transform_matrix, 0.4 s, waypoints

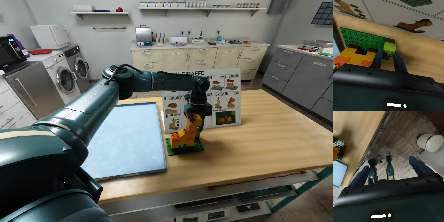R 422 -201 316, 0 0 -100, 0 -100 0, 110. L 542 164 60, -15 -14 -98, 67 -74 1, 31. Base. Camera 103 47 482, 68 43 -59, 54 -84 0
right matrix: 1.000 0.000 0.000 0.422 0.000 -1.000 0.000 -0.201 0.000 0.000 -1.000 0.316; gripper: 0.110
left matrix: 0.726 0.672 -0.147 0.542 0.657 -0.740 -0.141 0.164 -0.203 0.006 -0.979 0.060; gripper: 0.031
base: 0.000 0.000 0.000

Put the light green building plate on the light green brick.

right matrix: 1.000 0.000 0.000 0.422 0.000 -1.000 0.000 -0.201 0.000 0.000 -1.000 0.315
left matrix: 0.726 0.672 -0.147 0.542 0.657 -0.740 -0.141 0.164 -0.203 0.006 -0.979 0.059; gripper: 0.043
